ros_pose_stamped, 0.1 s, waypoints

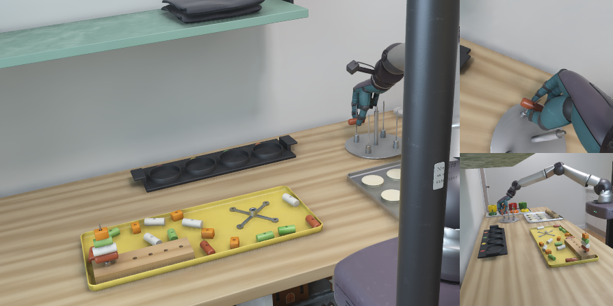R 759 -235 896, 7 20 -98, 99 -16 4, 4, tips 15 33 124, 16 62 126, 7 43 69, -10 41 61, -22 40 55. Base. Camera -553 525 1498, 87 -26 -41, -32 -94 -9
pose: {position: {x: 0.7591, y: -0.2352, z: 0.8965}, orientation: {x: -0.756, y: -0.646, z: -0.092, w: 0.053}}
gripper: {position: 0.0042}
thumb: {thumb_x: 0.0153, thumb_y: 0.0335, thumb_z: 0.1244}
index: {index_x: 0.0156, index_y: 0.0621, index_z: 0.1258}
middle: {middle_x: 0.0068, middle_y: 0.0434, middle_z: 0.0687}
ring: {ring_x: -0.0098, ring_y: 0.0414, ring_z: 0.0609}
little: {little_x: -0.0216, little_y: 0.0405, little_z: 0.0555}
base: {forward: 0.0000, left: 0.0000, turn_left: 0.000}

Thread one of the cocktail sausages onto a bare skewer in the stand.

pose: {position: {x: 0.7592, y: -0.2348, z: 0.8663}, orientation: {x: -0.755, y: -0.647, z: -0.091, w: 0.054}}
gripper: {position: 0.0000}
thumb: {thumb_x: 0.0163, thumb_y: 0.0365, thumb_z: 0.1234}
index: {index_x: 0.0162, index_y: 0.0575, index_z: 0.1240}
middle: {middle_x: 0.0068, middle_y: 0.0433, middle_z: 0.0685}
ring: {ring_x: -0.0099, ring_y: 0.0405, ring_z: 0.0615}
little: {little_x: -0.0213, little_y: 0.0405, little_z: 0.0555}
base: {forward: -0.0005, left: 0.0003, turn_left: 0.000}
